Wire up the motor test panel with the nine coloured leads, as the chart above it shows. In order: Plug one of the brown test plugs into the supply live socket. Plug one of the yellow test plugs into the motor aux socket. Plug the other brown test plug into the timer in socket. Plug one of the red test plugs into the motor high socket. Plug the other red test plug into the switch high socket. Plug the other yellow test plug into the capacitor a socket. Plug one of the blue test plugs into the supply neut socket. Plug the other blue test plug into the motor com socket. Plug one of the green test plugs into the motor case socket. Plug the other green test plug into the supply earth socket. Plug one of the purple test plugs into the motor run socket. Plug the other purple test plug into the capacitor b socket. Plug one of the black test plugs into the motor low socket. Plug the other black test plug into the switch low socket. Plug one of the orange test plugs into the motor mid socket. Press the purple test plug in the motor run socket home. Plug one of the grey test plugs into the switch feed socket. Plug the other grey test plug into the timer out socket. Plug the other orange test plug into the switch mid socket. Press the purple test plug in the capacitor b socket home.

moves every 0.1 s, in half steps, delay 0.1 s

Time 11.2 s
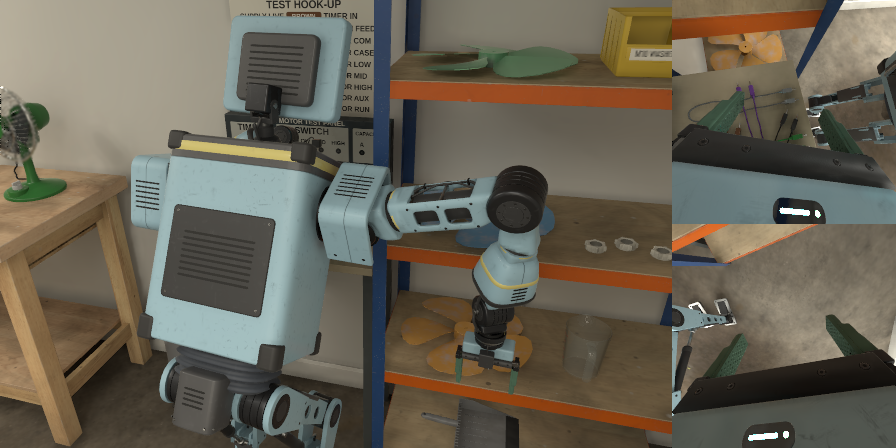C526 R581726493500600500593500464110e580596473 L486656615552575459437502422090e385641638

L513542556501488504460
L517552571501484504460
L518560579501482504463
L517562581503480506500
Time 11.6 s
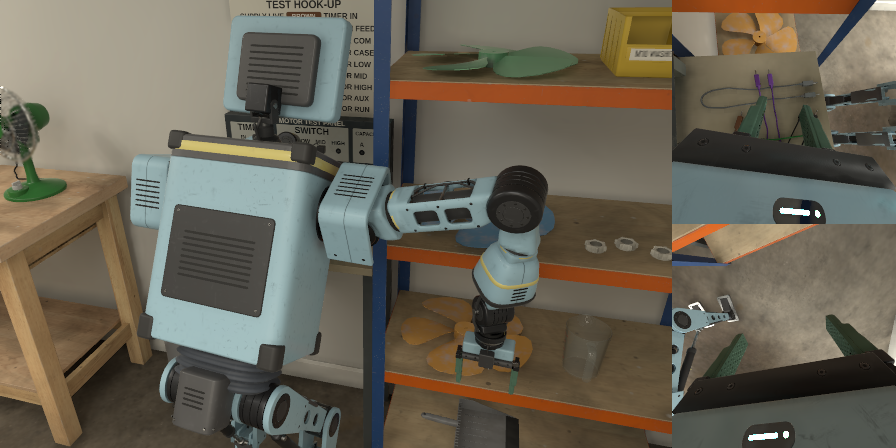C526 R581726493500600500593500464110e580596473 L489666629554577466446501416032e386645638

L516560579503480506500e514506500
L514556573501482504500
L511540554502488502500
L506524533502492502500
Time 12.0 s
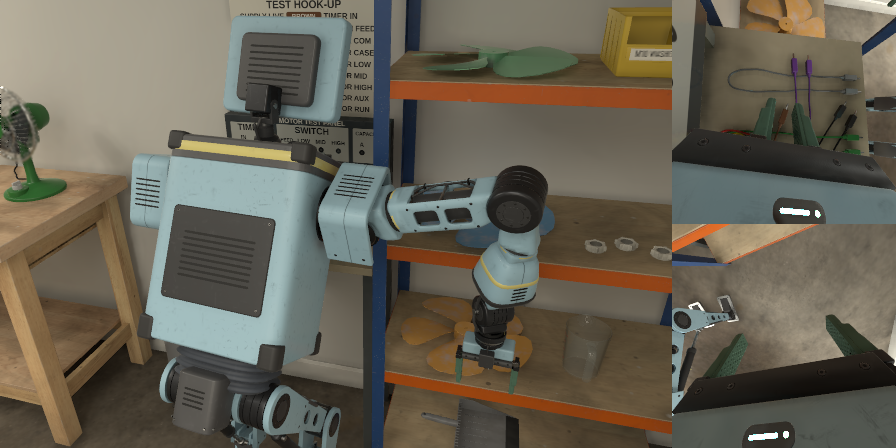C526 R581726493500600500593500464110e580596473 L492678645555579473457500410024e389647637

L504510519
L501506508
hold
L500500500
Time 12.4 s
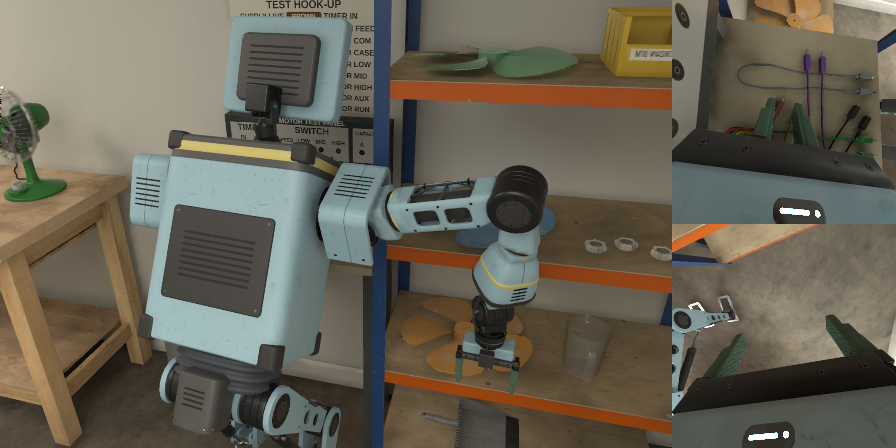C526 R581726493500600500593500464110e580596473 L493680646555580475458500409024e390647637

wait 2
L504522503500498500503
L507544505500496500500
L508554503500496500500
L506552501
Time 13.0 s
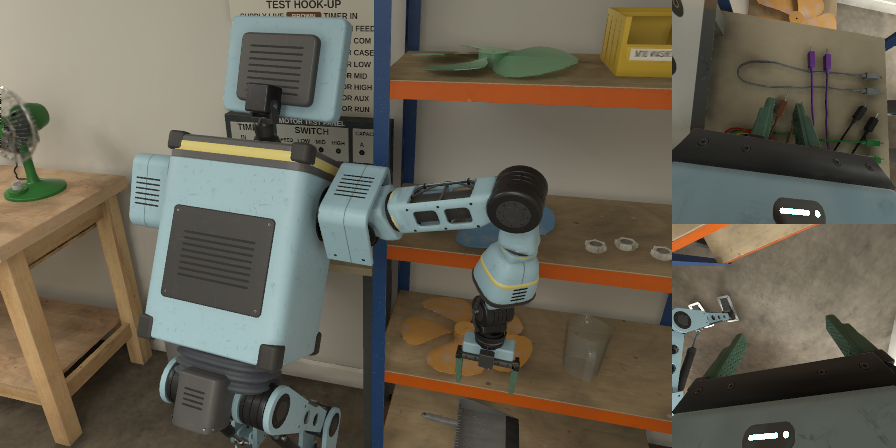C526 R581726493500600500593500464110e580596473 L494687647555580476460500408027e391651636

L504542499500498500500
L502530498
L500516500
hold
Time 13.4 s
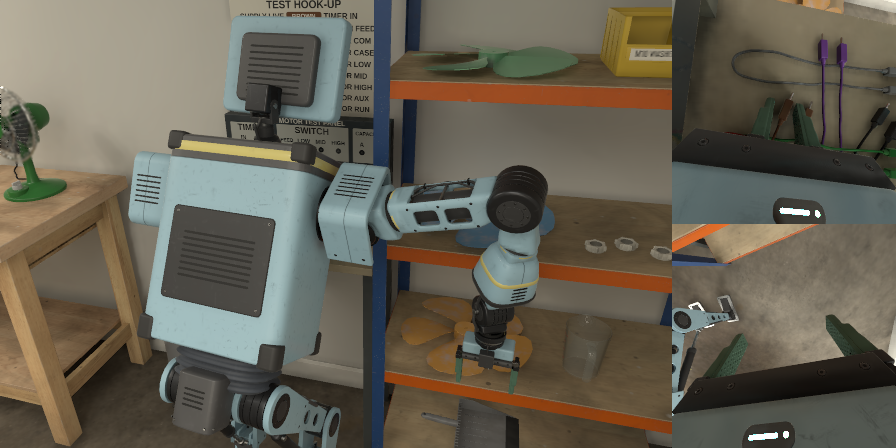C526 R581726493500600500593500464110e580596473 L494694647555580476461500408027e391654635

hold
hold
L502500500
L504502501
L506504499
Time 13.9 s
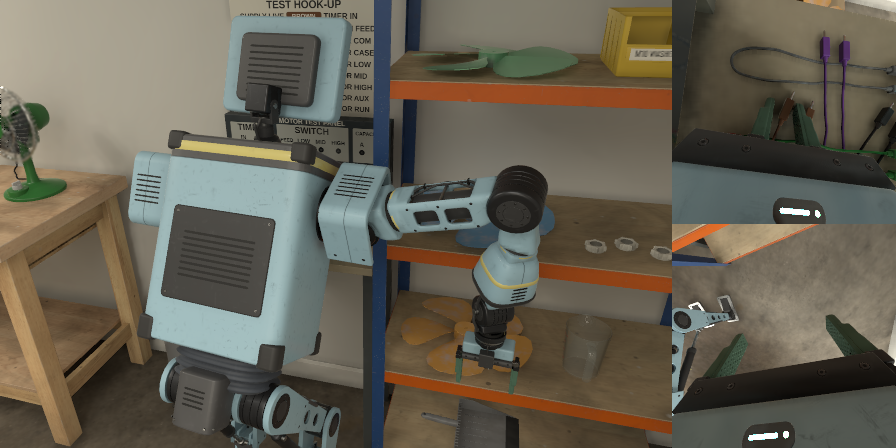C526 R581726493500600500593500464110e580596473 L495694647555580476461500408027e392654635

L506506499
L500500500
hold
hold
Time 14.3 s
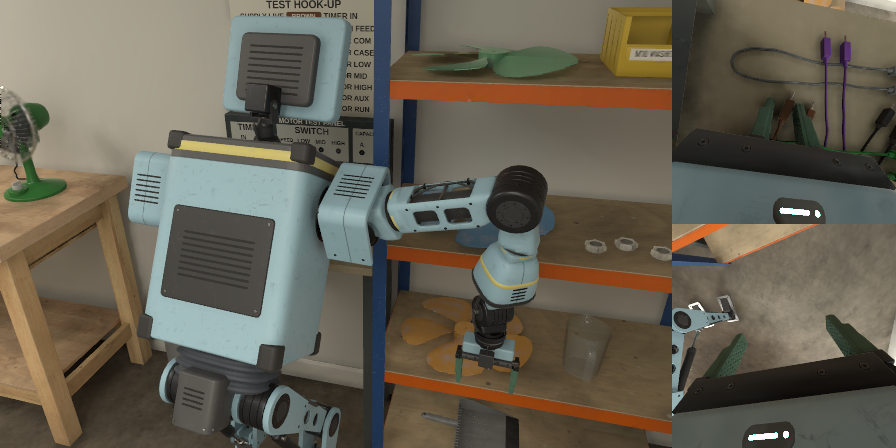C526 R581726493500600500593500464110e580596473 L495694647555580476461500408027e392654635

hold
hold
hold
L500500498500500500473
hold
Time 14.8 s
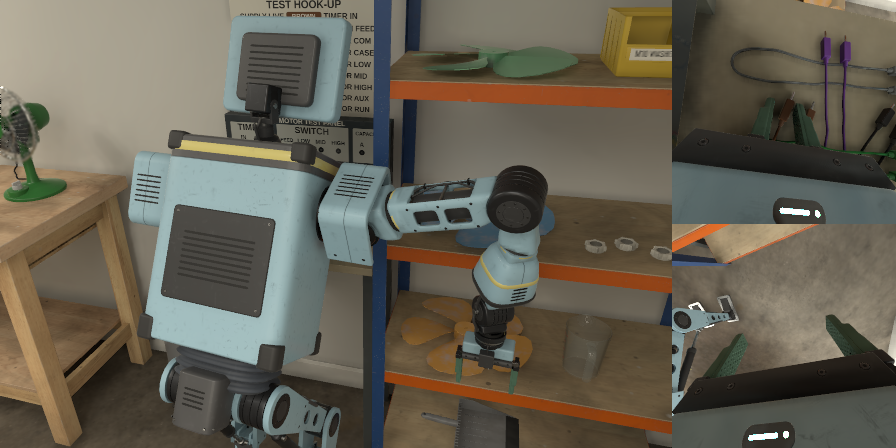C526 R581726493500600500593500464110e580596473 L495694647555580476461500408025e392654635

hold
hold
hold
hold
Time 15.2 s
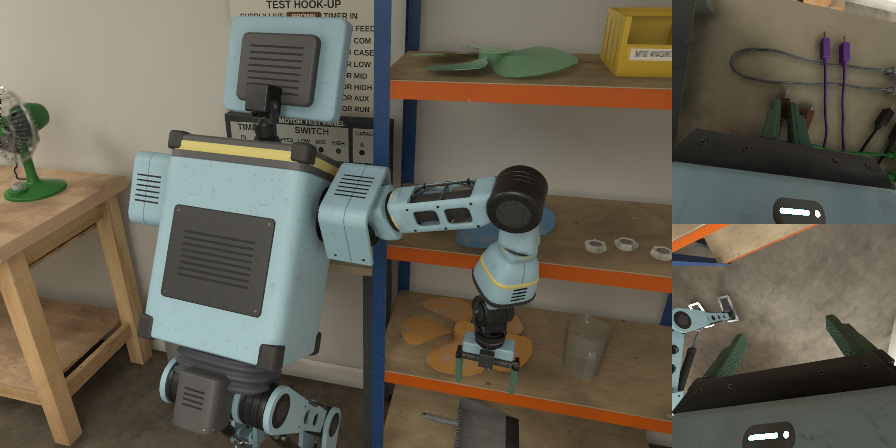C526 R581726493500600500593500464110e580596473 L495694647555580476461500408011e392654635

hold
hold
L498478500
L494454499500498500500
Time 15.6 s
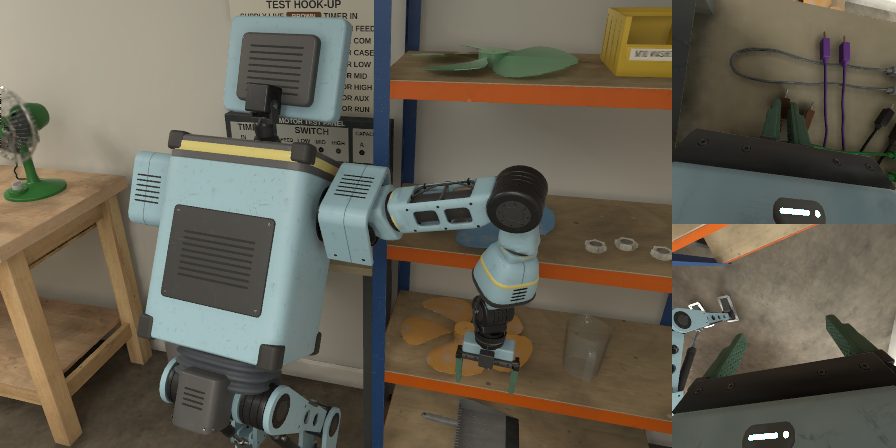C526 R581726493500600500593500464110e580596473 L495693647555580476461500408011e391654635

L478432499500488500500
L454426498500478500500
L425442502500462500500
L403470503500450500500
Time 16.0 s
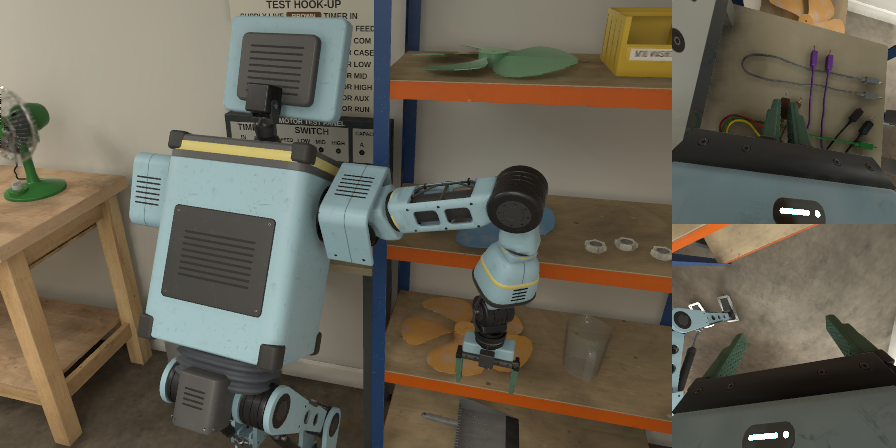C526 R581726493500600500593500464110e580596473 L485679647559580487477501403011e379648636

L390484505498444500500e379480472
L390486507498444500500
L391486514498442500500
L392488522500442502500
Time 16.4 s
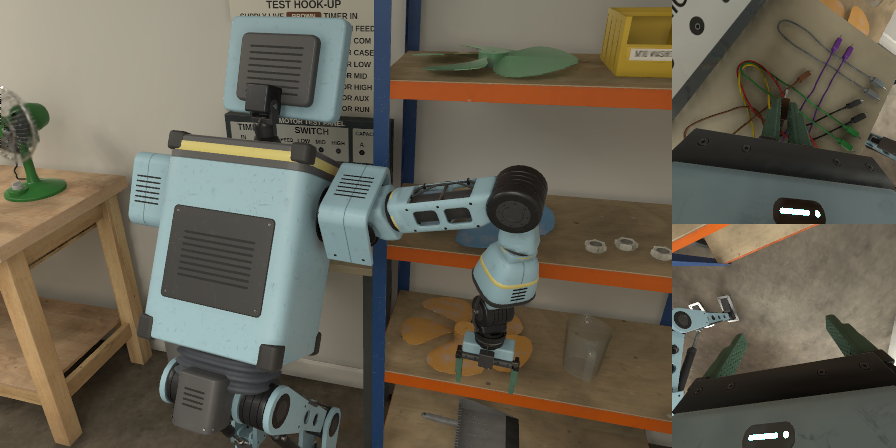C526 R581726493500600500593500464110e580596473 L461675649559580512520500402011e354644628

L396488536500442502500
L401488547498442500500
L403490558498442500500
L407488562500442502500
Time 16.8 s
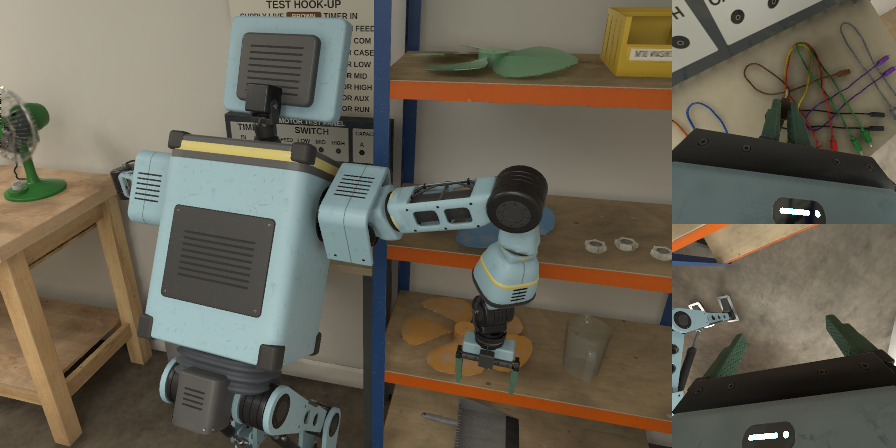C526 R581726493500600500593500464110e580596473 L437672660547580538564499423011e339639619

L405488558500442502500e462472471
L401488549500442500500
L397488543502442500500
L406492542500446502500
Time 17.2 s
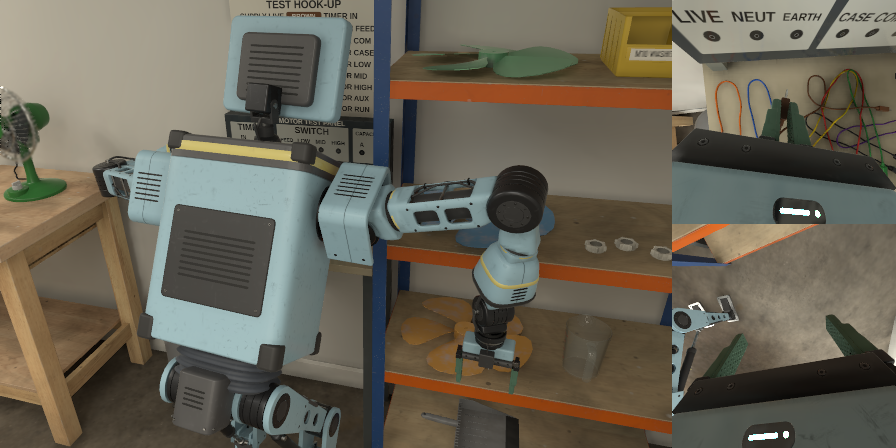C526 R581726493500600500593500464110e580596473 L415670670526580554590500457011e331634612

L438500556500460502500
L474508571500476502500
L498512562500488500500
L507508541
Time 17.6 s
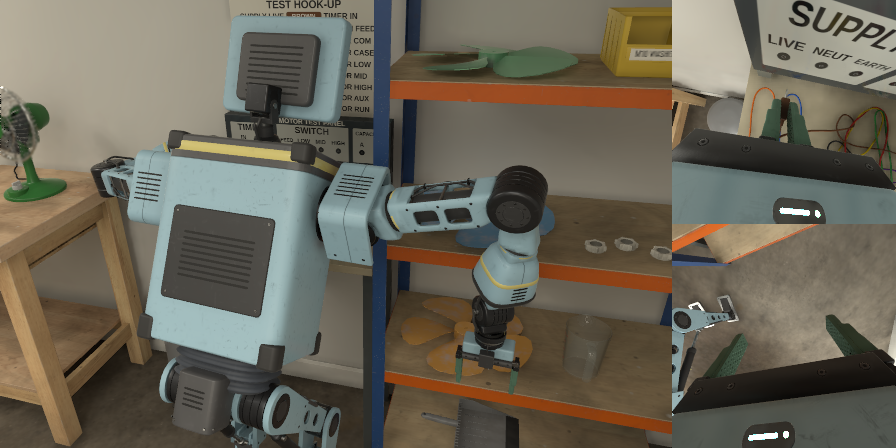C526 R581726493500600500593500464110e580596473 L410671682517580557596500472011e333635614

L505504521
L503500508
L502500502
hold
